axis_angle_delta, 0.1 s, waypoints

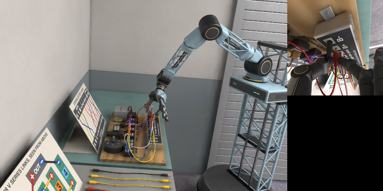R 771 -106 919, 49 46 -74, -65 76 4, 6, tips 0 -14 175, 30 103 173, 0 15 177, -30 98 176. Base. Camera 1511 1387 1612, -39 -86 -32, -92 38 8

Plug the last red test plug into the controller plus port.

position: 0.0 0.0 -0.5; rotation: 0.99 0.09 0.11 0.3; gripper: 0.0; thumb: 0.0 2.1 -1.1; index: 0.0 0.6 -0.4; middle: 0.0 -3.3 -1.8; ring: 0.0 0.0 0.0
base: -0.1 0.0 0.0
